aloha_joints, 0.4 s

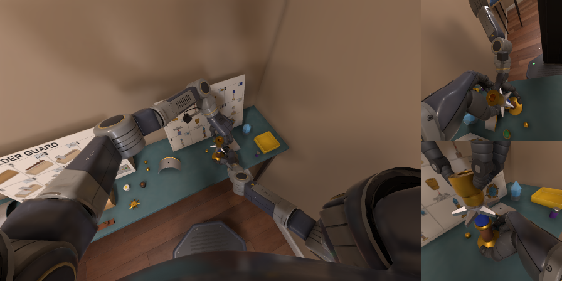R joints 90 18 -132 74 -54 -28 145, 475 -99 814, 46 55 -69, 78 -63 1, 29, tips 22 17 125, 18 77 125, 7 45 63, -10 42 56, -22 42 51. L joints -9 68 -77 31 105 -82 -100, 477 -96 964, 0 0 -100, 69 73 0, 33, tips 15 -22 124, 24 -70 125, 6 -70 125, -10 -43 56, -22 -42 51. Torso joints 725. Base. Camera 98 -10 1573, 53 -6 -84, -12 -99 0
[-0.164, 1.182, -1.345, 0.549, 1.835, -1.427, -1.739, 0.34, 0.015, -0.022, 0.124, 0.024, -0.070, 0.125, 0.006, -0.070, 0.125, -0.010, -0.043, 0.056, -0.022, -0.042, 0.051, 1.572, 0.317, -2.297, 1.300, -0.951, -0.487, 2.530, 0.30, 0.022, 0.017, 0.125, 0.018, 0.077, 0.125, 0.007, 0.045, 0.063, -0.010, 0.042, 0.056, -0.022, 0.042, 0.051, 0.725, 0.000, 0.000, 0.000]

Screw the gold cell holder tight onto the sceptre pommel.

[-0.173, 1.185, -1.342, 0.531, 1.836, -1.435, -1.751, 0.20, 0.014, -0.026, 0.124, 0.024, -0.068, 0.125, 0.007, -0.068, 0.125, -0.011, -0.042, 0.056, -0.022, -0.042, 0.050, 1.558, 0.298, -2.269, 1.262, -0.943, -0.471, 2.511, 0.14, 0.016, 0.031, 0.123, 0.016, 0.065, 0.123, 0.007, 0.045, 0.063, -0.011, 0.042, 0.056, -0.021, 0.041, 0.051, 0.724, 0.000, 0.000, 0.000]
